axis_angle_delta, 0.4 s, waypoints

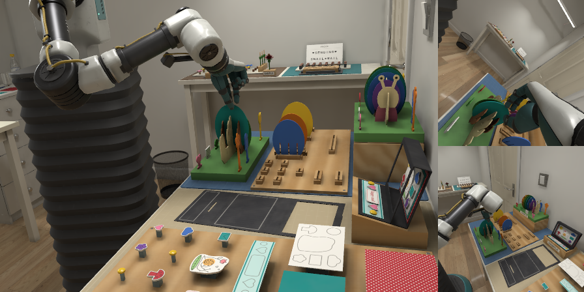R 446 -281 159, 21 19 -96, 25 94 25, 13, tips 15 33 125, 24 60 125, 6 61 125, -10 40 66, -22 39 60. Base. Camera 445 -1313 383, -4 95 -31, 100 1 -9

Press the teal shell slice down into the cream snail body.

position: -0.1 -0.1 -1.0; rotation: -0.67 0.73 -0.12 0.1; gripper: 1.3; thumb: 0.0 0.0 0.0; index: 0.0 0.0 0.0; middle: 0.0 0.0 0.0; ring: 0.0 0.1 -0.1; little: 0.0 0.0 -0.1
base: 0.0 0.0 0.0
